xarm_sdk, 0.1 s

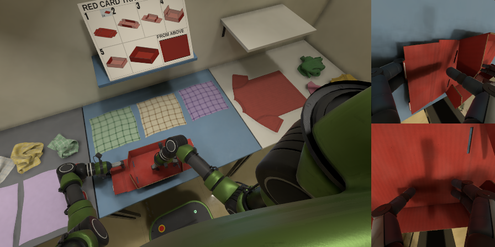R 387 -45 23, 0 0 -100, -5 -100 0, 70, tips 0 -44 144, 12 43 145, -12 43 145. L 465 178 22, -2 -50 -87, -4 -87 50, 46, tips 0 32 130, 12 -31 130, -12 -31 130. Base. Camera 94 -27 939, 46 -21 -86, -41 -91 0
right.set_servo_cartesian([387.5, -45.4, 23.0, -180.0, 0.2, -2.6])
right.set_gripper_position(472)
right.move_thumb(0.0, -44.2, 144.3)
right.move_index(11.5, 43.0, 145.3)
right.move_middle(-11.5, 42.8, 144.9)
left.set_servo_cartesian([464.6, 177.9, 21.5, 150.0, -0.1, -2.8])
left.set_gripper_position(310)
left.move_thumb(0.0, 32.2, 129.5)
left.move_index(11.5, -31.0, 130.3)
left.move_middle(-11.5, -30.9, 130.3)
base.move(0.0, 0.0, 0.0)

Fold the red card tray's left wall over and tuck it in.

right.set_servo_cartesian([388.3, -45.0, 18.1, -180.0, 0.2, -2.6])
right.set_gripper_position(468)
right.move_thumb(0.0, -44.1, 144.4)
right.move_index(11.5, 42.9, 145.4)
right.move_middle(-11.5, 43.0, 145.3)
left.set_servo_cartesian([464.5, 177.8, 21.7, 150.0, -0.1, -2.8])
left.move_thumb(0.0, 32.0, 128.9)
left.move_index(11.5, -31.2, 129.9)
left.move_middle(-11.5, -30.9, 130.2)
